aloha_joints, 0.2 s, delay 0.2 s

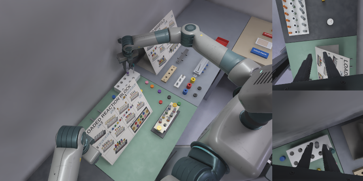R joints 85 18 -94 70 -103 80 -107, 763 -110 135, 16 -6 -98, -34 -94 0, 30. L joints 135 80 -120 129 -75 96 -30, 406 427 322, 0 -1 -100, 98 19 0, 36. Torso joints 810. Base. Camera 153 405 1095, 38 -37 -85, -71 -70 -1
[2.356, 1.391, -2.095, 2.258, -1.310, 1.675, -0.529, 0.28, 1.478, 0.311, -1.636, 1.214, -1.792, 1.400, -1.859, 0.23, 0.810, 0.000, 0.000, 0.000]

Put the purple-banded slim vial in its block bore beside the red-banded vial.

[2.357, 1.391, -2.095, 2.258, -1.310, 1.675, -0.529, 0.28, 1.421, 0.299, -1.653, 1.178, -1.824, 1.340, -1.857, 0.23, 0.810, 0.000, 0.000, 0.000]
